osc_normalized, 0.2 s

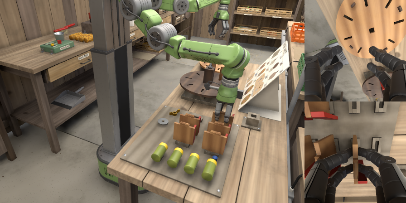R 609 -306 894, 0 0 -100, 0 100 0, 1, tips 18 -8 145, 18 9 146, -18 9 146, -18 -8 146. L 401 443 1026, -5 -13 -99, 94 -35 0, 50, tips 18 33 147, 18 -33 147, -18 -33 147, -18 33 147. Base. Camera 680 -1100 1414, -37 77 -52, 90 44 1

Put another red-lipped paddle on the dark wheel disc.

[-0.007, 0.011, 0.058, 0.000, 0.000, -0.009, 1.00, 0.000, 0.000, 0.000, 0.000, 0.000, 0.000, 0.000, 0.000, 0.000, 0.000, 0.000, 0.000, 0.000, 0.000, 0.000, 0.000, 0.000, 0.000, 0.20, 0.000, 0.000, 0.000, 0.000, 0.000, 0.000, 0.000, 0.000, 0.000, 0.000, 0.000, 0.000, 0.000, 0.000, 0.000]
